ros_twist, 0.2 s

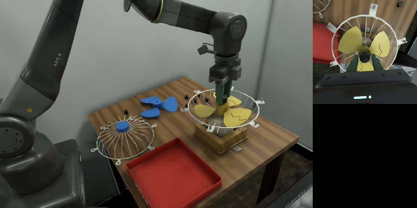R 676 -18 180, 0 0 -100, 89 45 0, 40. Camera 308 -524 571, 22 81 -55, 94 -33 -11

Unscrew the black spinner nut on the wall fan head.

twist: {linear: {x: 0.001, y: -0.003, z: 0.002}, angular: {x: 0.00, y: 0.00, z: -2.23}}
gripper: {position: 0.040}
